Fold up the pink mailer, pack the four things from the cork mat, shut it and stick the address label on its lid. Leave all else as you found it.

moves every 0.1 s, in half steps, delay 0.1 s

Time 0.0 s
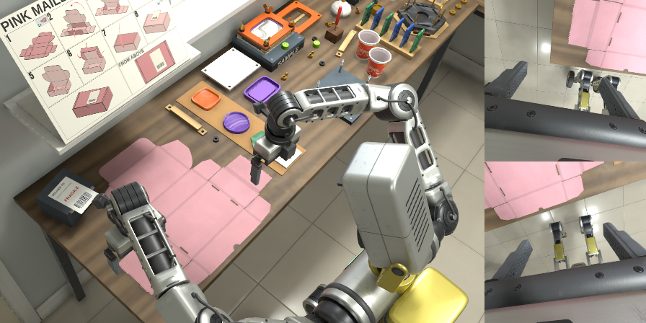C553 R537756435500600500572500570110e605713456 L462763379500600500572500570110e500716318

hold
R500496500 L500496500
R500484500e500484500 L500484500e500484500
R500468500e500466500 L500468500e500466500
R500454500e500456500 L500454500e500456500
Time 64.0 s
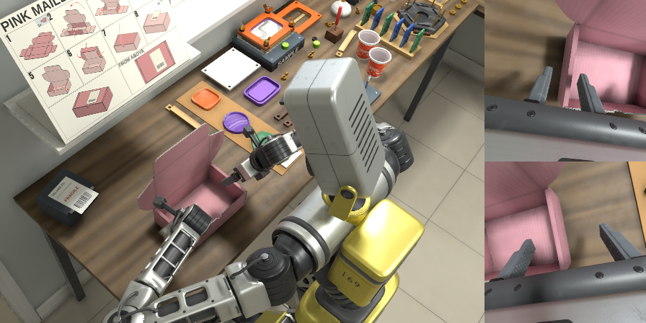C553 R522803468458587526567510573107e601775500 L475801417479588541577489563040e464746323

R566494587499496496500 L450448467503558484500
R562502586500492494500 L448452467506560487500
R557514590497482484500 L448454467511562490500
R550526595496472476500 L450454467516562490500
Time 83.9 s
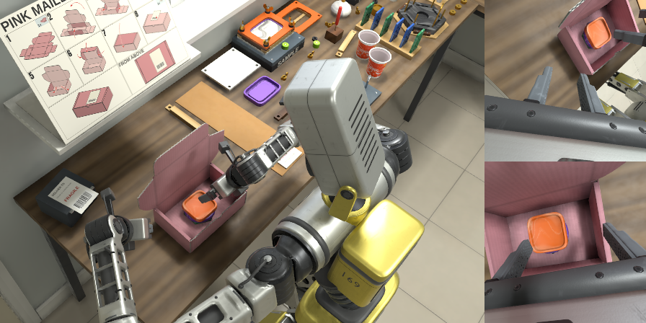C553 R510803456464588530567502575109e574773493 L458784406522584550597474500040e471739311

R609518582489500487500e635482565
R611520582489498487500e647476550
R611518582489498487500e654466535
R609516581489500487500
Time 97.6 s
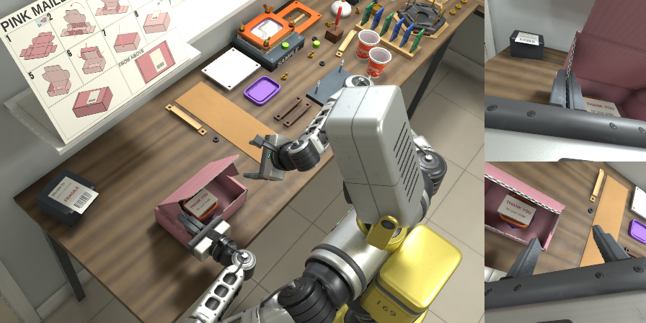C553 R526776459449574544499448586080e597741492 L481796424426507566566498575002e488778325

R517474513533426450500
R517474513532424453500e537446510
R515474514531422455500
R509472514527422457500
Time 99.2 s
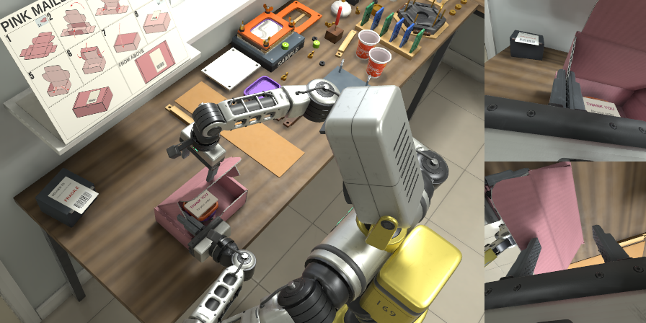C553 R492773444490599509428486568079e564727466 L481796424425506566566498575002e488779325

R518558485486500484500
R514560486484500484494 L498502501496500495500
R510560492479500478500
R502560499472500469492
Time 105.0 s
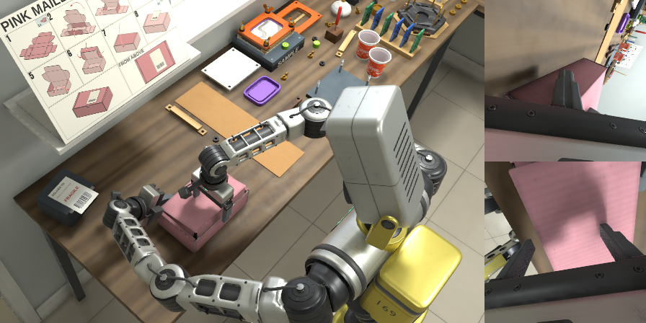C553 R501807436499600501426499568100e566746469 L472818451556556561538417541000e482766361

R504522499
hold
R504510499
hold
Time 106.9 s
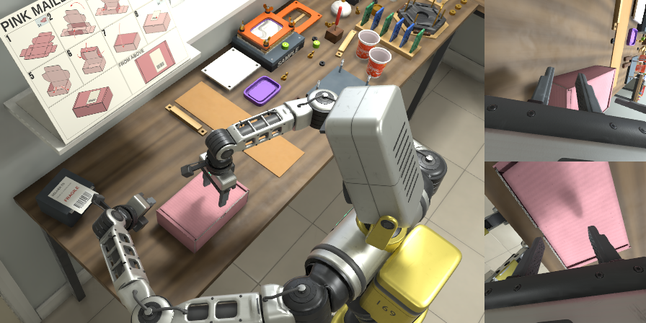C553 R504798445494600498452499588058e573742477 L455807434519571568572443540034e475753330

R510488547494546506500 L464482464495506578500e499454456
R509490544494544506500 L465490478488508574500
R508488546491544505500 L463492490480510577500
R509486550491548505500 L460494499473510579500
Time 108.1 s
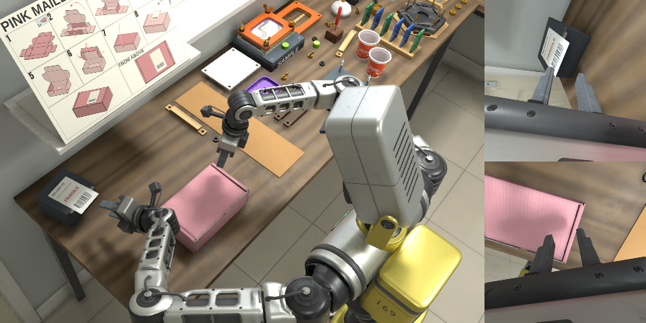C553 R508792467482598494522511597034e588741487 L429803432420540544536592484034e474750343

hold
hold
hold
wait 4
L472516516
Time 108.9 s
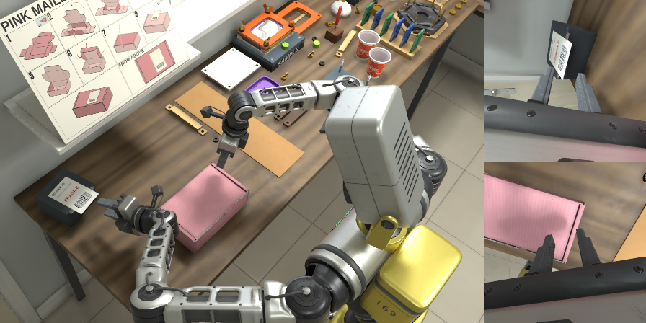C553 R508792466482598494522510597034e588741487 L428802432419538544533593482034e474750343

L445530532
L442526535
L456510526
L477502514
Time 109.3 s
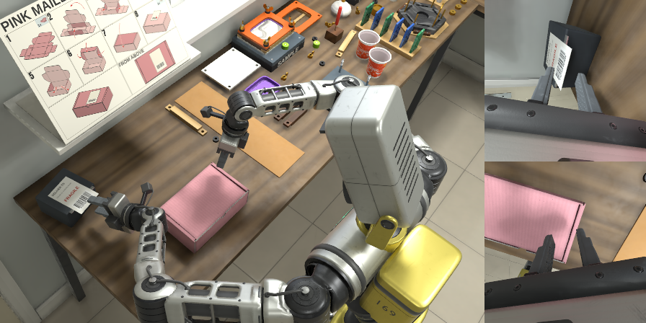C553 R508792467482598494522510597034e588741487 L418807438419538544533593482034e475753351

L493500505500500500466
L502488499
L505472496
L516456490
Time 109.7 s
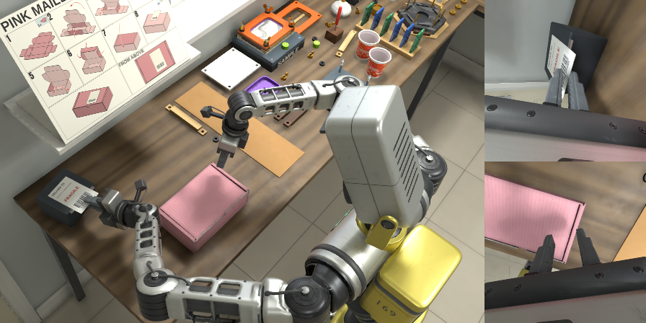C553 R508792467482598494522510597034e588741487 L417805439418537544533593482000e475752351

L528440484e489464470
L541432477e490456459
L553436471
L566440464
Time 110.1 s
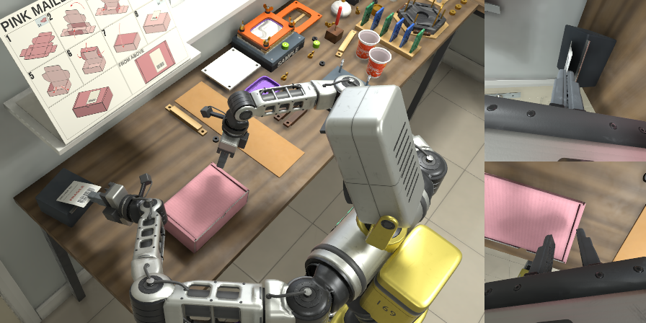C553 R508792467482598493522511597034e588741487 L424793435419538544533593482000e473744342

L572446462
L548466473
L518488490
hold
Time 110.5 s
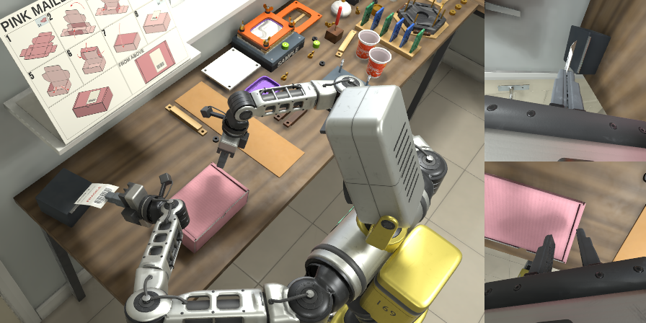C553 R508792466482598493522510597034e588741487 L436784428419538544533593482000e473741336

hold
hold
hold
L552502516500504500500
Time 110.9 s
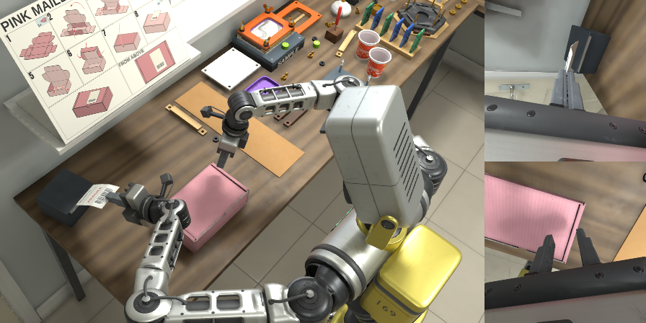C553 R508792466482598494522510597034e588741487 L435784428419538544533593482000e473741336

L606504531499510498500e499504534
L631504537499514498500e501502551
L627504536497514499500
L627506536500512500500
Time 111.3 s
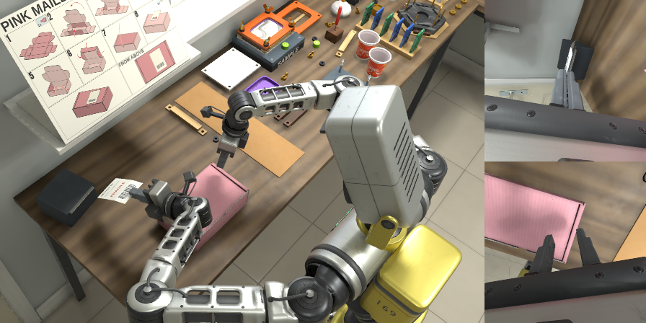C553 R508792467482598494522510597034e588741487 L456784434422539550533592479000e473742345

L627504536500512500500
L629504535500512500500e519522584
L626504534501512502500e525520589
L623510529501512502500e534524590
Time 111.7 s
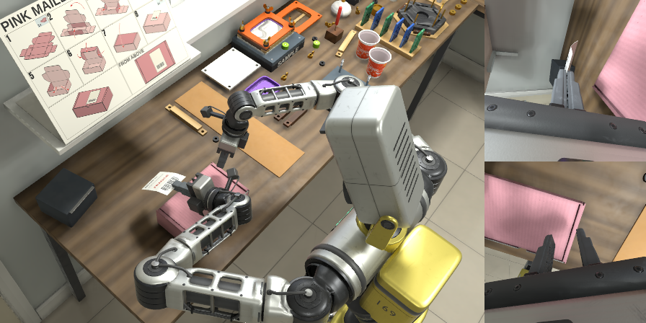C553 R508792466482598494522510597034e588741487 L484785442427539556531592476000e477747362

L611518520503510501500e539532580
L578532505e531534553
R495500498499504498500 L543544489500502500500
R472512480499524490500 L518548485
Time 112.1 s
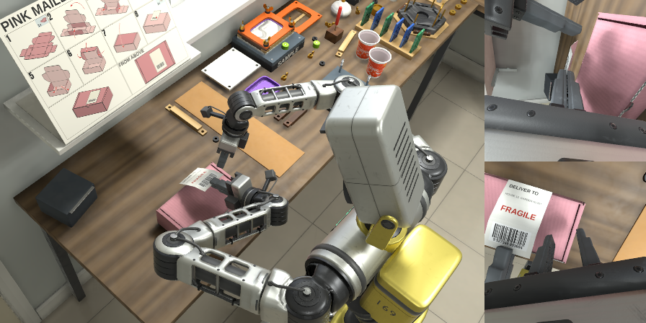C553 R508792467482598494522510597034e587741487 L504790445430537561528593476000e483754374

R448524459499546479500 L513548489
R435534448502558476500 L509544490
R436538450505558477500 L511540490
R456550467505540483500 L511538490
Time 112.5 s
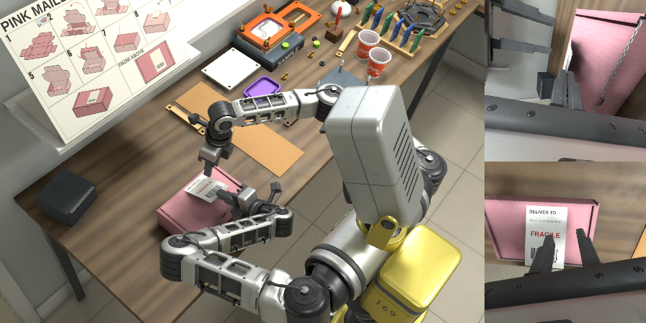C553 R497797458495600498554505584034e568742472 L506800442430537561528593476000e485760374

R479558482504520492500 L509536490
R492554496502508499500 L507522495
R497540499 L504508499
R500520500
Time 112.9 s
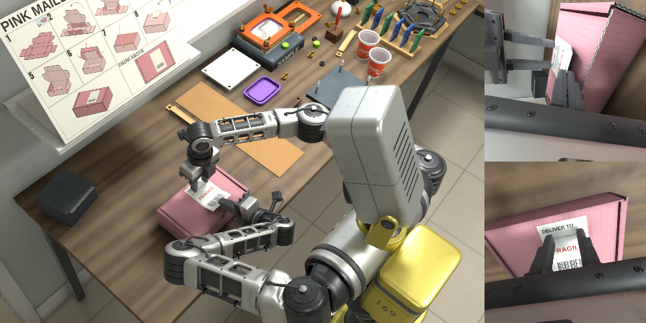C553 R492808455500600500566500575034e563747465 L508806441430537561528593476000e486763374

hold
hold
L500496500500500500514
L500492500
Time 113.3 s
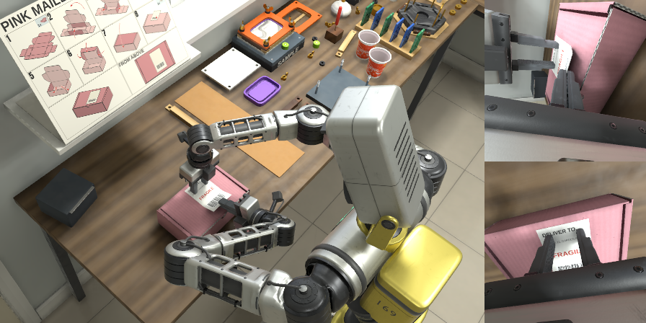C553 R492809455500600500566500575034e563747465 L508806441430537561528593475002e486763374

hold
L504496494e499494504
Re500498500 L519490476499500498500e501498504
L523480458497500492540e495498491
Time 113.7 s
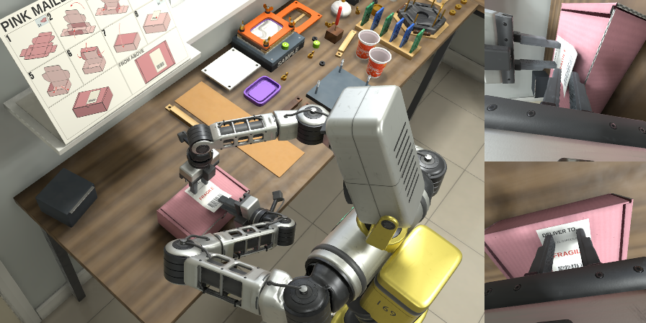C553 R492808455500600500566500575034e563747465 L510804439430537561528593476014e486762375

L483476445494498477540e462478439
R501508502 L433484435487496462517e433450381
R499496504 L403484430487494456500e432430342
R503482501 L400476438489496455500
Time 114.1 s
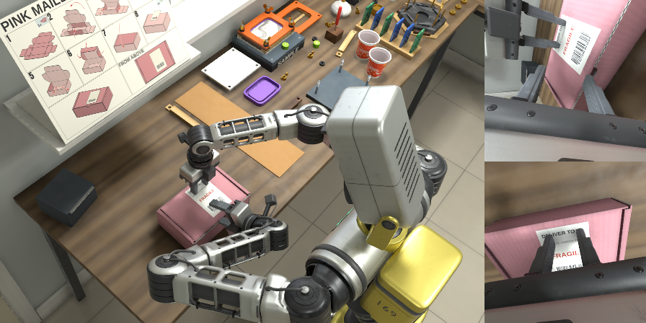C553 R492808454500600500566500575034e563747466 L500799426440556557549582471060e476753354

R527482480 L402476439487496456500
R549496458 L402476437487496456500
R539518467 L402476439486496454500
R517528488 L408478443487496458500
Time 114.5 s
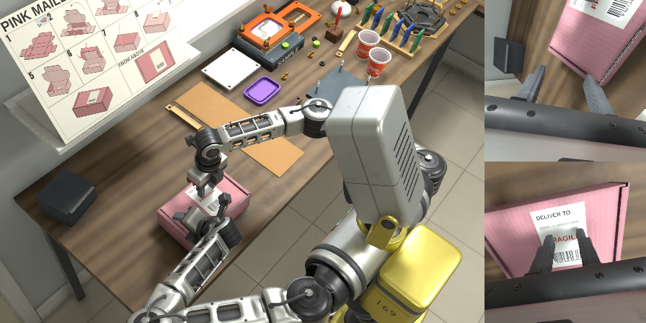C553 R499808449499600500565500576034e568747471 L479794413460578549573559466060e476740320

R502522499 L443484465493498473500
R500508500
R500496500 L500502500
R505484496 L500504500500500500500
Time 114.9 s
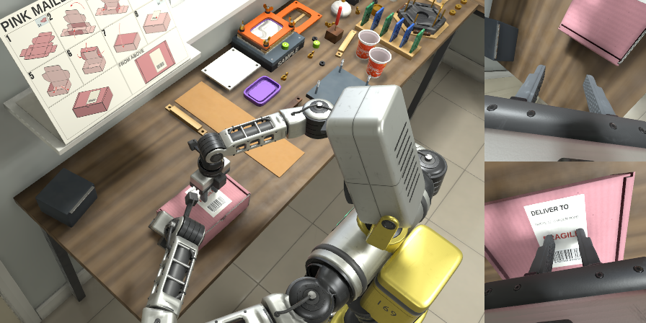C553 R500809448500600500565500576034e568748471 L472792409470583546580548465060e478737313

R529482475e512488517
R550496455e521496522
R541516465e516506516
R516528486
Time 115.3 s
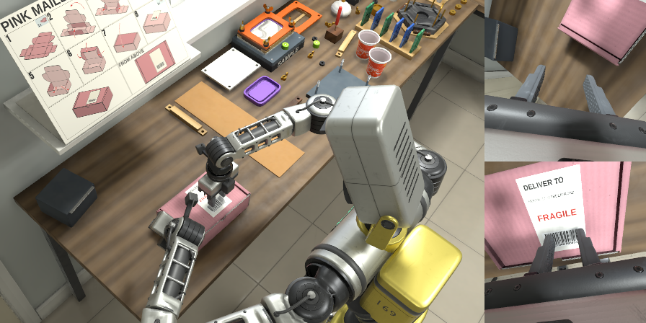C553 R507808442499600500565500576034e571747474 L472792409470583546580549465060e478737312

R502522499
R499504503
R501468504
R510430511498500501526
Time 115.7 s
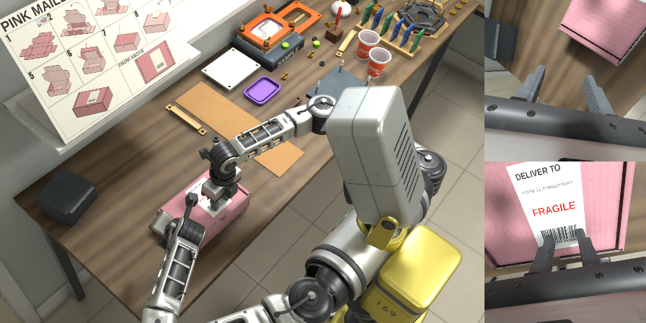C553 R507807442500600500566500576034e572747475 L471792409470583546580549465060e478738312

R531418529498500507500
R556436550500500513500
R569452563499500515500
R571460564497502516500e606480560
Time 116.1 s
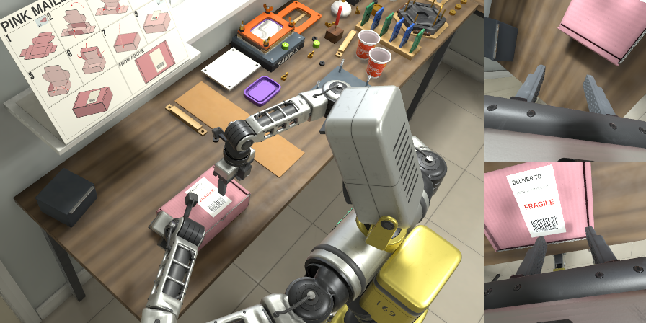C553 R517793451492600500565506575060e585741486 L472792409470583546580549465060e478738312

R574462565497502516500 L500500500e499494503
R574462565499500515500
R574462565499500515500
R568468561498502513500
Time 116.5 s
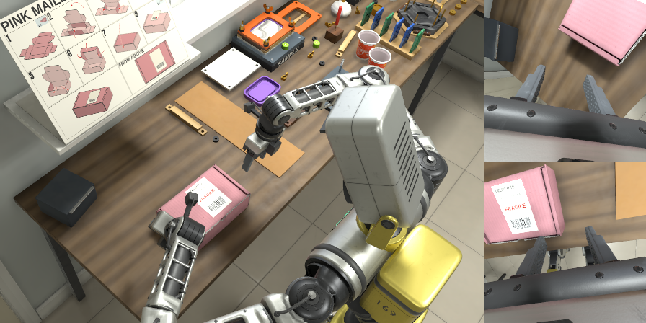C553 R533785465479598498565515575060e610737495 L472792409470583546580549465060e478737313

R544478540499502509500
hold
hold
hold
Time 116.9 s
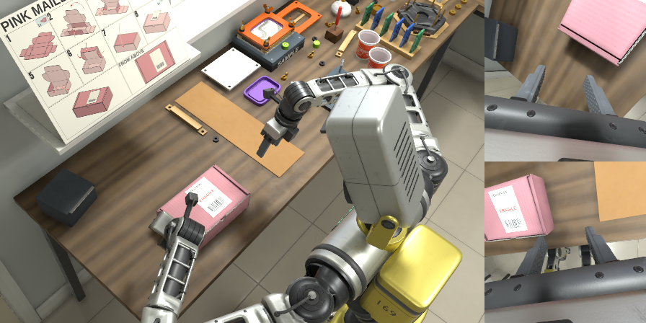C553 R538782470475597498564518574060e619737496 L472792409470583546580549465060e478737312

hold
hold
hold
hold
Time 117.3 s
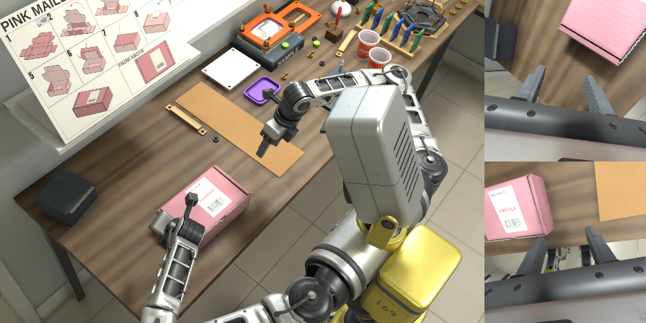C553 R538782470476597498565518574060e619737496 L472792409470583546580549465060e478737313

hold
hold
hold
hold
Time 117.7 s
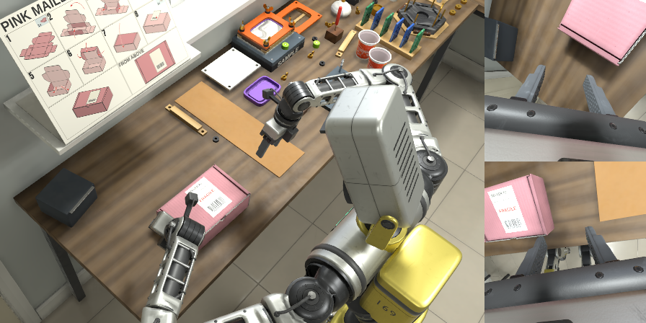C553 R538782470476597498565518574060e619737496 L472792409470583546580549465060e478737313

done
